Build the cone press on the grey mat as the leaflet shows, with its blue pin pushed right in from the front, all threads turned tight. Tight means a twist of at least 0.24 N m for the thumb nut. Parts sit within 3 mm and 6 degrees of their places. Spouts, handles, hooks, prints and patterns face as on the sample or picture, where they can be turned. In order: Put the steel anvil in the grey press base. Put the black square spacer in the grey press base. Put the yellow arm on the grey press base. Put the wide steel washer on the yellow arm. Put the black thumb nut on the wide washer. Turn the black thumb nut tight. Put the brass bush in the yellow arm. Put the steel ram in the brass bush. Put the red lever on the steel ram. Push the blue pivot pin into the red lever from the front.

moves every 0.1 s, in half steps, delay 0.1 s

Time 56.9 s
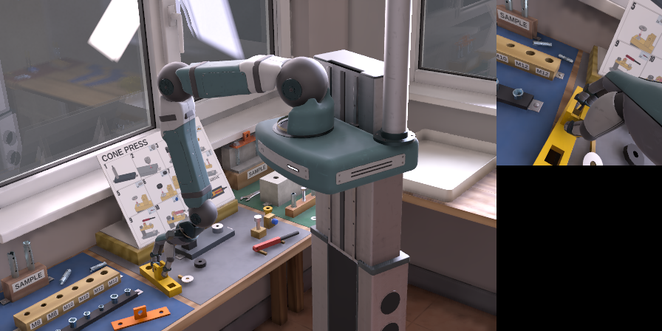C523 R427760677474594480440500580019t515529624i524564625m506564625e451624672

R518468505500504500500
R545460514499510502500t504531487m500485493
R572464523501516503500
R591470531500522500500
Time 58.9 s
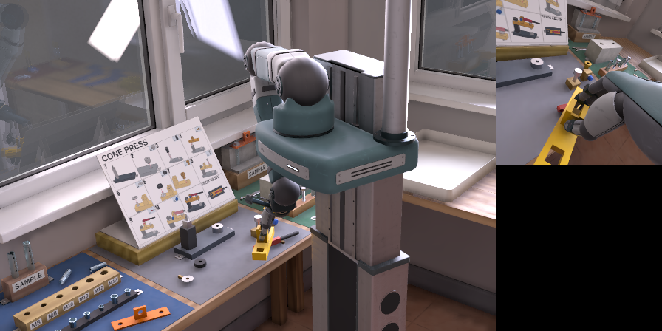C523 R500748700467594506518500598019t516530624i524564626m507564625e504624713

hold
B504500500
B515500500
B530500500
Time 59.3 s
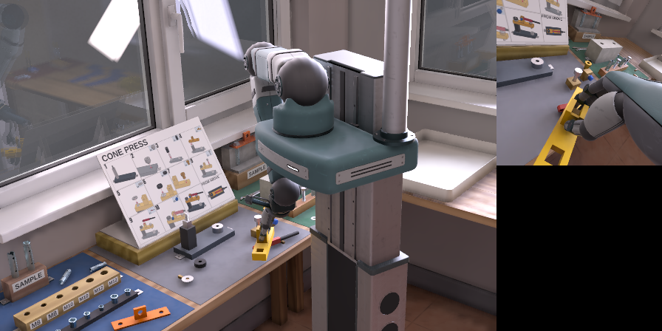C523 R498748700467594505518501598019t516530624i524564626m507564625e502624711

B543500500
B552500500
B557500499
B555500499
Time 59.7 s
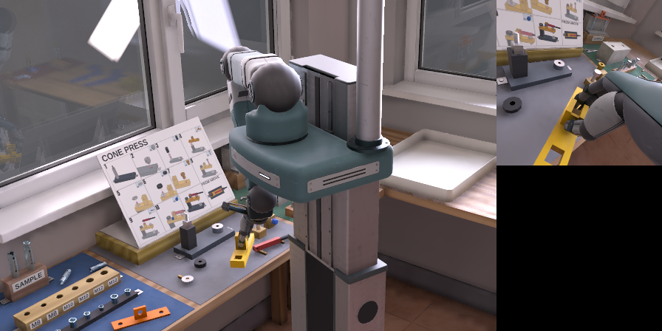C523 R479748689467594506518500598019t516530624i524564626m507564625e484624701

B548500499
B538500500
B524500500
hold
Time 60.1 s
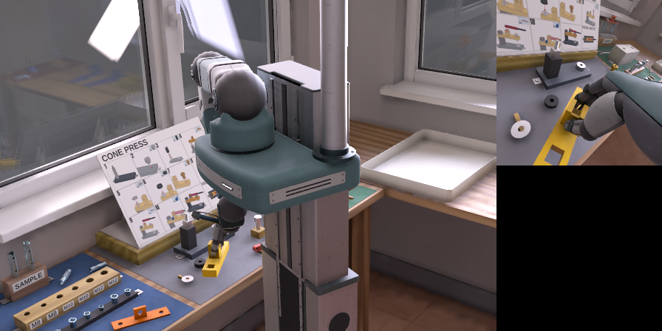C523 R464748680467594506518500598019t516530624i524564626m507564625e469624693

hold
hold
hold
hold
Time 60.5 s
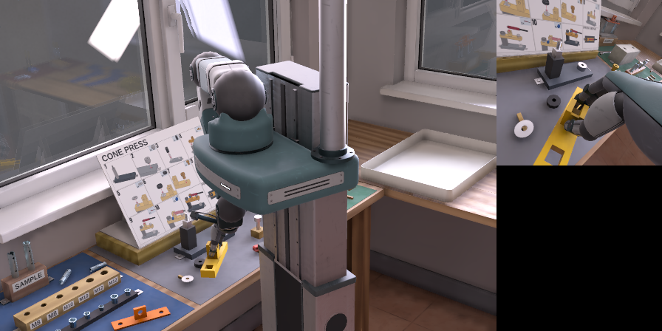C523 R465748681467594506518500598019t516530624i524564626m507564625e469624693

hold
hold
R500508500
R499522497
